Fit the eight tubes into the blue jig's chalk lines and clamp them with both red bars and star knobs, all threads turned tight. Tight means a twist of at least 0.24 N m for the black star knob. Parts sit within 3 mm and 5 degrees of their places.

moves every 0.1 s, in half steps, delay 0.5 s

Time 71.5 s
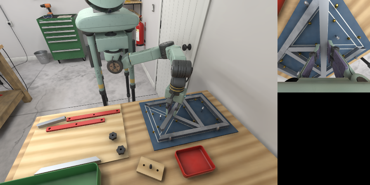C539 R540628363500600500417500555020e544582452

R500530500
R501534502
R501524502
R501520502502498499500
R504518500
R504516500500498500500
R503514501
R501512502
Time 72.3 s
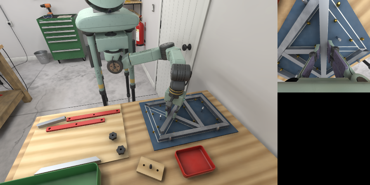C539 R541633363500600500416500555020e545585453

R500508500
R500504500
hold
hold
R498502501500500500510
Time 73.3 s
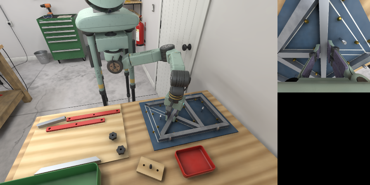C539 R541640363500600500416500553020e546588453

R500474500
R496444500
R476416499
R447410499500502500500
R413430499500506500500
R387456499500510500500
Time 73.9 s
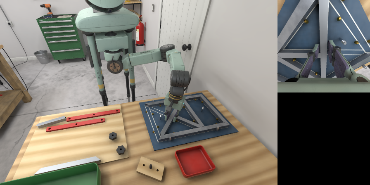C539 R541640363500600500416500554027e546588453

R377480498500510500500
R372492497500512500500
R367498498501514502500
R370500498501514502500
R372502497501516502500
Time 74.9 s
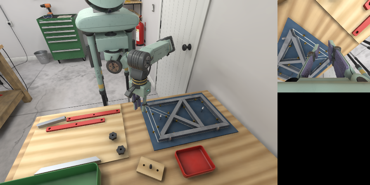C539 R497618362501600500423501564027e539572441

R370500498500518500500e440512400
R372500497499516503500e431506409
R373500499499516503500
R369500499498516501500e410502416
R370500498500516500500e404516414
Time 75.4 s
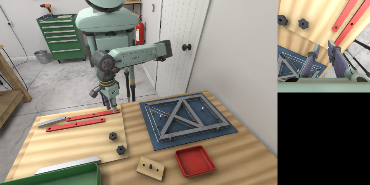C539 R463619362500600500434500575027e530571420

R372502497501514502500e397512426
R372502497499512503500
R370504498498512501500
R377512498498512501500
R389524498498510501500
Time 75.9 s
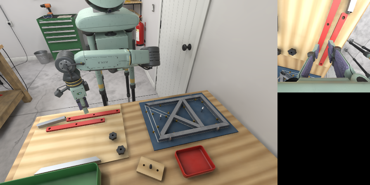C539 R428618361501600500447501585027e510571396

R422532498
R456534498
R484522498499500503500
R497508499
hold
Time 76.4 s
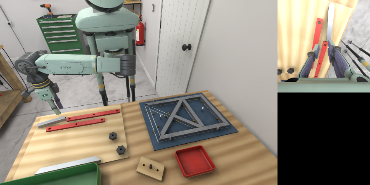C539 R395620361501600500457500590027e481572380

hold
hold
hold
hold
R502528499
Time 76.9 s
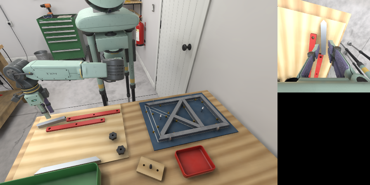C539 R383626361500600500459500591027e471574377

R502554499
R502556496
R502540499
R500528500
R500524500
R500516500
R500510500
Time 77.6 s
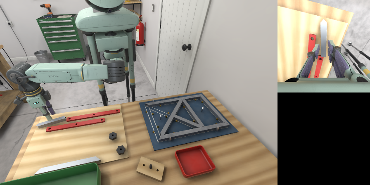C539 R383632360500600500459500591027e472577376

R500504500
hold
R500500500500500500473
hold
hold
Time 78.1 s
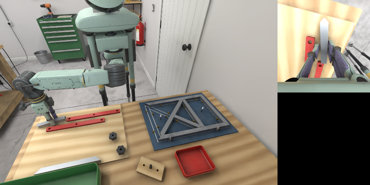C539 R383639360500600500459500591027e473580375

hold
hold
hold
hold
hold
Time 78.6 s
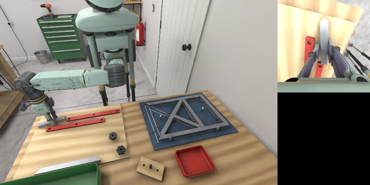C539 R383640360500600500459500591021e473580375

hold
hold
R500472500
R506440501500502500500
R528414503
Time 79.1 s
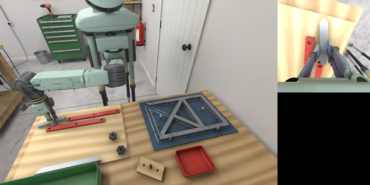C539 R383640360500600500459500591020e473580375

R558410505500504500500
R592430510500512500500
R617456515502518499500
R628480515502520499500e614514540
R630494513502522499500e612528544
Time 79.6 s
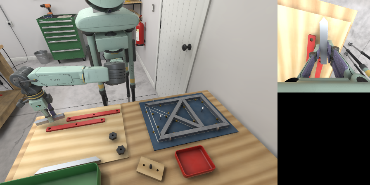C539 R384632360500600500460500592020e473578376

R633500514501526497500e612534552
R637500516501528497500
R636500515502530499500e605518582
R633502514502530499500e595512591
R634500516502532499500e585502602
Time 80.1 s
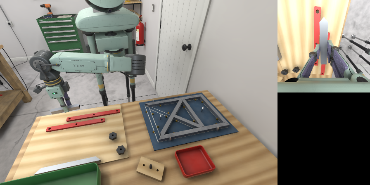C539 R411618364499600500472500596020e495573385

R635500517502534499500e578502609
R634500516501532497500e564494614
R633502514499532498500e555490622
R631500515500530500500e542492616
R636500515502530499500e534496611
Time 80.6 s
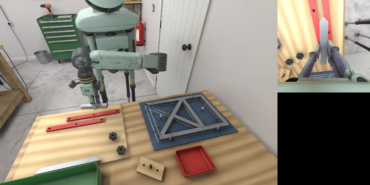C539 R447618368499600500498500600020e523580404

R635500513502530499500e524502599
R635500513501528497500e516502592
R636504515499524498500e509502584
R631508515499522498500e504498576
R623524513500520500500e505510559
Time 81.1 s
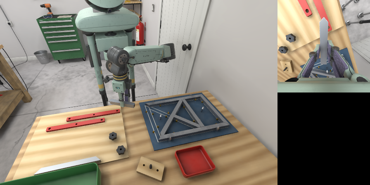C539 R482618372499600500527500596020e540579434

R609538510502516499500e505514544
R568546506501508497500e501502531
R533546503e499498520
R507528500499502498500
R502510499
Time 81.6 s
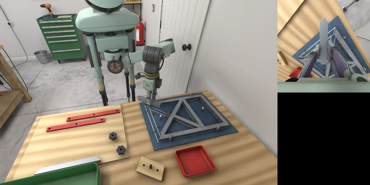C539 R517620376500600500548500588020e544580458

hold
hold
hold
hold
hold
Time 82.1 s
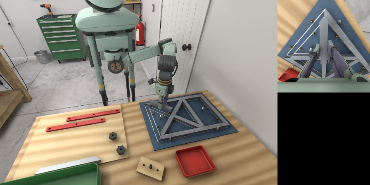C539 R530629377500600500553500585020e544582466

R497516499500498500500
R496532500
R498534501
R500526500
R501520502
R502520503500502500500
R504518502
R503516501
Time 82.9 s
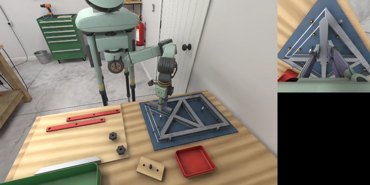C539 R529633377500600500553500585020e545584466

R500512500
R498508501
R500504500
R500502500
hold
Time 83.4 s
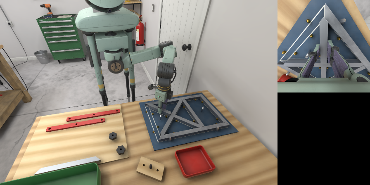C539 R530639378500600500553500585020e546587466

hold
R500502500500500500510
R500502500500500500508
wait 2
R500500500
hold
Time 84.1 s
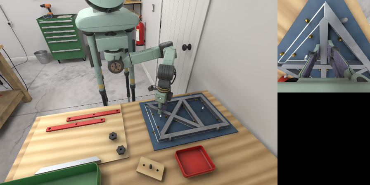C539 R530641378500600500553500585020e546588466

hold
R500474500
R496444498500500500485
R484418489
R465410475500498500500
R437424455500492500500
R415448438500486500500
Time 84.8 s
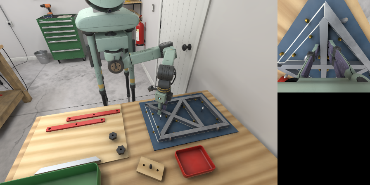C539 R530641378500600500553500585028e546588466

R402474430500482500500
R397488426500478500500
R397498426500476500500e474488398
R398500428500476500500e470500395
R396502427498474501500
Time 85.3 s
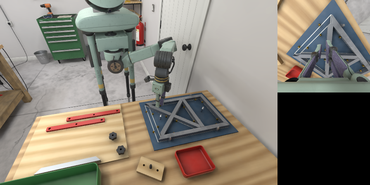C539 R522622373500600500551500586013e543578459

R398500428498472501500e455502398
R397498426498472501500e449512395
R396502424498472501500e439508399
R396502424498472501500
R398500428497472499500
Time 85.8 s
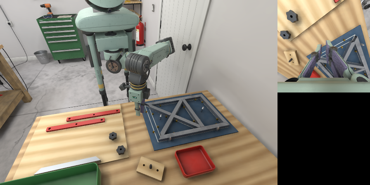C539 R496618353500600501533499594013e536572432

R398500428497474499500
R398500428498474501500
R397502426498476501500
R399506425497478499500
R405516430497482499500
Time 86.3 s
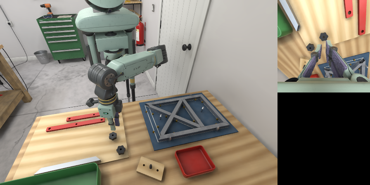C539 R469619334500600501508499600013e521572406

R415526438498486501500
R442534454498492501500
R471534474497496499500
R490524488
hold
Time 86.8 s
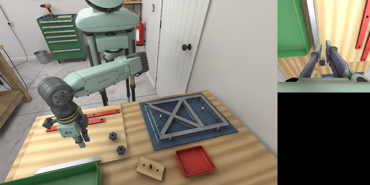C539 R442619314500600501486499599013e495572385

hold
hold
hold
hold
hold
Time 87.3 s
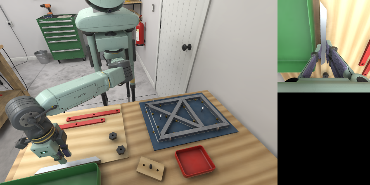C539 R428626305500600501478500598013e479578377

hold
R502526499
R503550501
R503552501
R502534499
R500518500
R501512502
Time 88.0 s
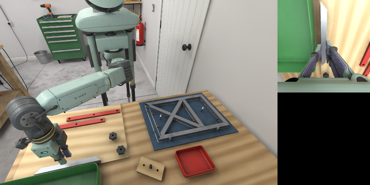C539 R428626304500600500478500598013e480578377

R499506506
R498506511
R496506517
R496504517
R498500511
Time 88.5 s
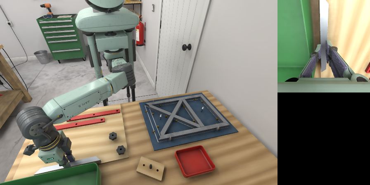C539 R428636304500600500478500598013e482582376

R499496506500500500515
R500494500
R499494498
R499498498
R500504500
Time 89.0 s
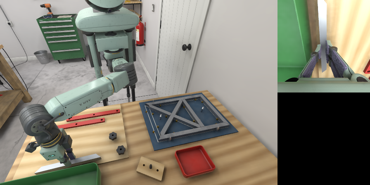C539 R428636307500600500478500598013e484581377

R500514500
R500522500
R500520500
R500514500
R500508500
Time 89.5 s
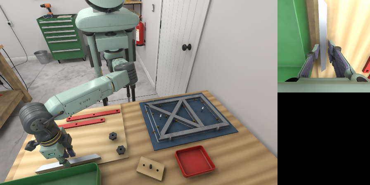C539 R427635308500600500478500598028e485581378

hold
hold
R500498500500500500473
hold
R500500500
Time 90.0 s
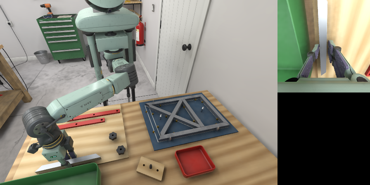C539 R428639308500600500478500598027e485582377

hold
hold
hold
hold
hold
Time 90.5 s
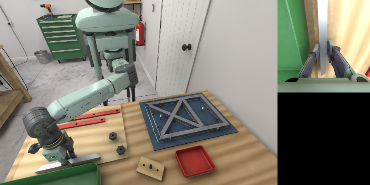C539 R428640307500600500478500598021e485583377

hold
hold
R500472500
R504442502
R523412514500506500500
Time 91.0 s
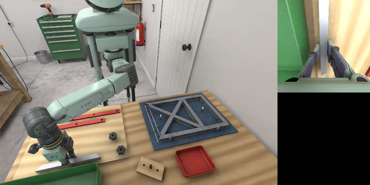C539 R428640308500600500478500598020e485583377

R548410531500512500500
R579426549501526502500
R601454561503542501500
R613480568502554499500
R617492570502560499500
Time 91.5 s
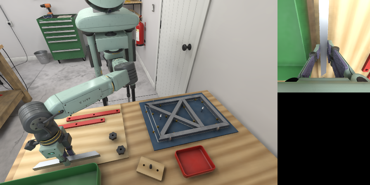C539 R428632308500600500479500598020e485580378

R617498570502566499500
R617500570502570499500
R615500571502572499500
R615500571503574501500
R614500569503572501500
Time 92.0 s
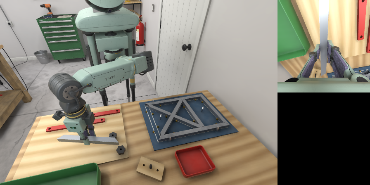C539 R451619322500600499513501599020e504572390

R617502570502570499500e562522593
R617504570502564499500e550502603
R613510568502558499500e542506602
R605524563502548499500e534510597
R594536556502538499500e527510590
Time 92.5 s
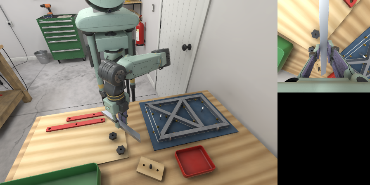C539 R481618341500600499569501572020e528578412

R560544537502522499500e516512558
R528544518
R506530506
hold
R500498500
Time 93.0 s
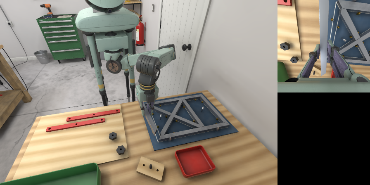C539 R510622358500600500596500528020e542582438

hold
hold
hold
hold
hold
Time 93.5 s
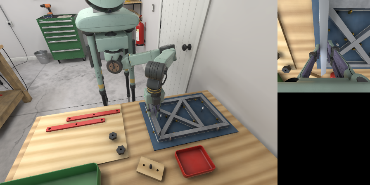C539 R516629362500600500598500521020e544585446

R500514500
R500530500
R500532500
R500524500
R501520502
R504518502
R504516502
R501514502
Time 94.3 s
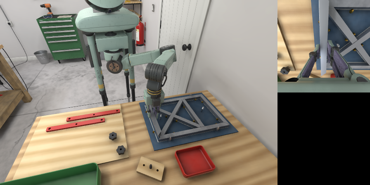C539 R516632362500600500598500522020e545586446

R500512500
R499510498
hold
hold
hold
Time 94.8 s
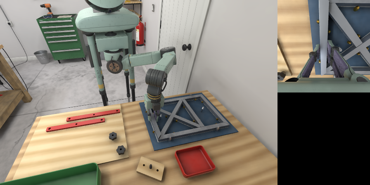C539 R516638362500600500598500522020e545589447

R500502500500500500510
R500502500500500500507
hold
hold
hold
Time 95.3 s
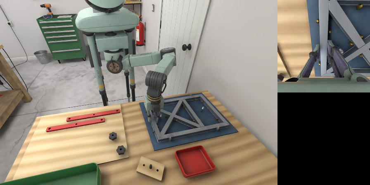C539 R516640362500600500598500522020e546590447

hold
R500472500
R496444500500500500506
R478416500500498500500
R453408497500492500500
R419426496500476500500
R391454494500462500500
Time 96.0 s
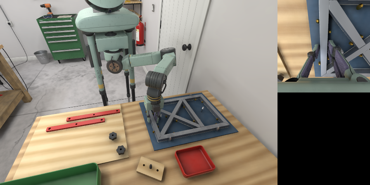C539 R516641362500600500598500521027e546590447

R374476493500448500500e464440452
R373490492501442502500e466460441
R370498494501434502500e466478429
R371502493498430501500e467498419
R369502492498428501500e461508411
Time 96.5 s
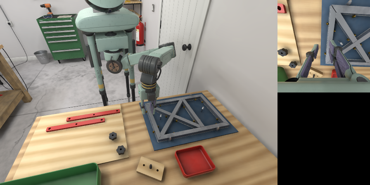C539 R507622362500600500596500529033e542580443

R369500492499428503500e451502410
R371500493499428503500e441500409
R371500493498430501500e435508406
R371504493501434502500e425502413
R376508492501440502500e421506418
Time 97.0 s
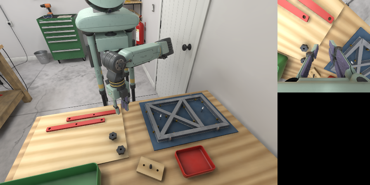C539 R474618360501600500567499574033e533570426

R381516493498448501500e420504428
R393526493498460501500e425514436
R425536494498474501500e449532450
R459538496e475534469
R487524499499496503500e495520489
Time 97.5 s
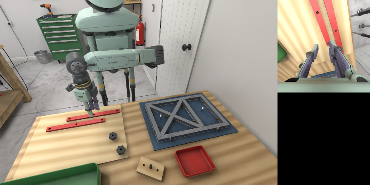C539 R439619358501600500510499599033e517571402

R497508499
hold
hold
hold
hold
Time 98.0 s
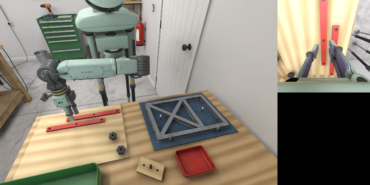C539 R416626356501600500480500598033e500576386

hold
R503516501
R503534501
R502542499
R500540500
R501538502
R500536500
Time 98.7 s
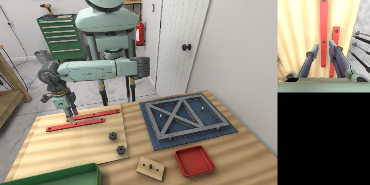C539 R416627356500600500479500598033e500577386

R500526500
R500516500
R500506500
R500502500
R500500500500500500467
